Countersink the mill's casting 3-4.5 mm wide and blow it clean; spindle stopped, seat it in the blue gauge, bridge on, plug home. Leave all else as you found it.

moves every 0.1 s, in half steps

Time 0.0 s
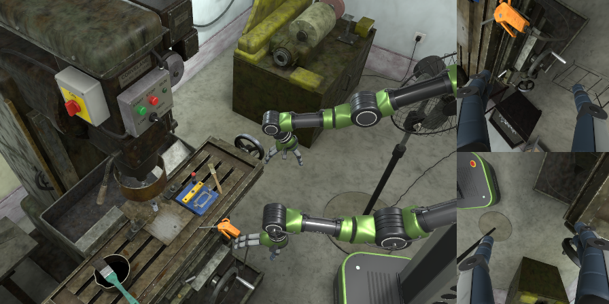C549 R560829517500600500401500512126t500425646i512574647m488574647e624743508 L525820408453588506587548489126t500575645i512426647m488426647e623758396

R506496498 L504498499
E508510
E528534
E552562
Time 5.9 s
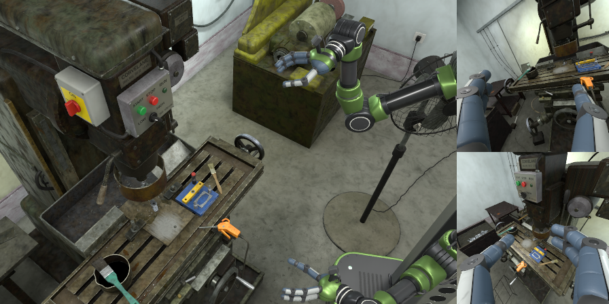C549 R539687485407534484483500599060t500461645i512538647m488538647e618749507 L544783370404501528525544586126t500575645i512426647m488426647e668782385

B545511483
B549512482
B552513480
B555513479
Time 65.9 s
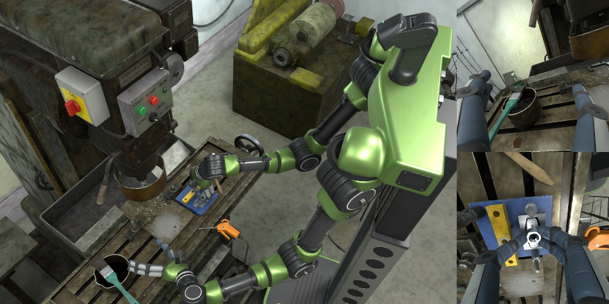C549 R475828470502600495582496443015t500483645i512515646m488515647e572781486 L435800395412500547543544579126t500575645i512426647m488426647e557790388

R502502500503500497500
hold
Rm500492497
hold
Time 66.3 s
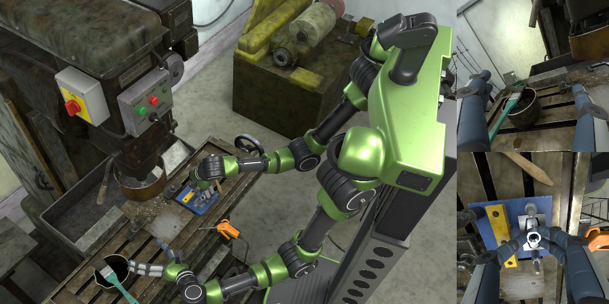C549 R475828470503600496582495443015t500483645i512515646m488515647e571780486 L435800395412500547543544579126t500575645i512426647m488426647e557790388

hold
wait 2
R502500502
hold
hold
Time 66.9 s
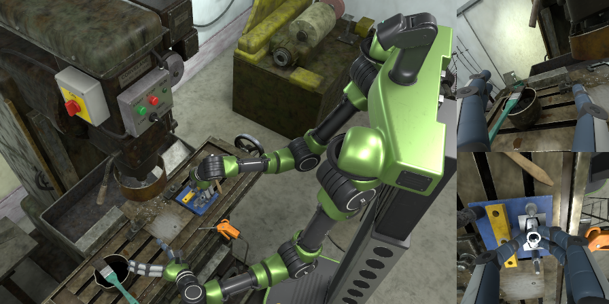C549 R475828470503600496582496443015t500483645i512515646m488515647e571780486 L435800395412500547543544579126t500575645i512426647m488426647e557790388

R502500500t500507497i500495498m500494498
Rt500503499i500498499m500497499
Rt500499500i500501500m500501500
Rt500498500i500502500m500502500
Rt500497500i500503500m500503500
Ri500503500m500503500
Rt500498500
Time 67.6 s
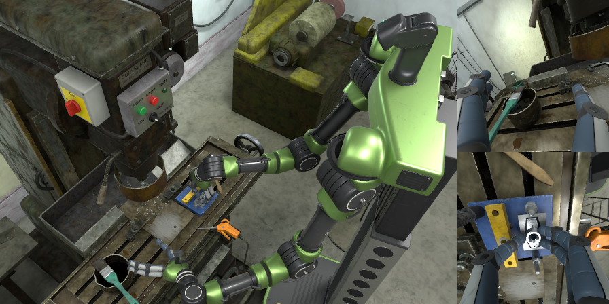C549 R475828469503600496582495443022t500479645i512519646m488518647e571780486 L435800395412500547543544579126t500575645i512426647m488426647e557790388

Rm500503500
Ri500501500
R502490502
R503478503
R489460515
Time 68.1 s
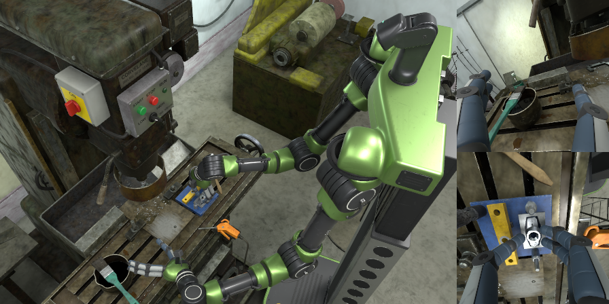C549 R475827469503600496582496443024t500479645i512520646m488520647e571780485 L435800395412500547543544579126t500575645i512426647m488426647e557790388

R470444530
R458442538502500500500
R456452541
R470472530
